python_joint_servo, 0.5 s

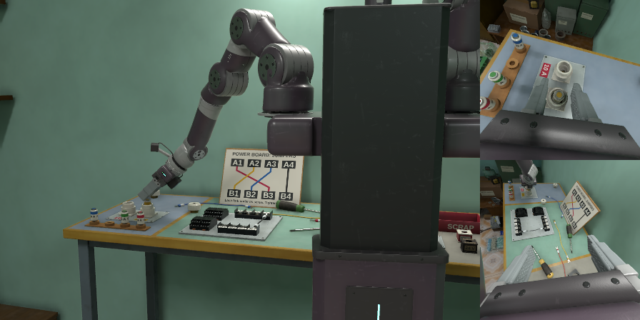R joints -8 -9 48 146 -48 -61 154, 273 -13 319, 45 71 -54, 89 -34 30, 94. L joints 44 52 74 20 -98 30 -50, 371 642 76, 5 74 -68, 100 -6 0, 42. Torso joints 832. Base. Camera -1103 137 416, 98 14 -15, 14 -99 -1
right.servo_j([-0.134, -0.153, 0.843, 2.548, -0.830, -1.070, 2.689])
right.gripper.move(0.094)
left.servo_j([0.765, 0.904, 1.294, 0.341, -1.704, 0.527, -0.866])
left.gripper.move(0.042)
torso.move(0.832)
base.move(0.000, 0.000, 0.000)

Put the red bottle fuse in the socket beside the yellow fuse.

right.servo_j([-0.134, -0.176, 0.892, 2.517, -0.832, -1.067, 2.692])
left.servo_j([0.863, 0.638, 1.528, 0.496, -1.857, 0.557, -0.651])
torso.move(0.836)
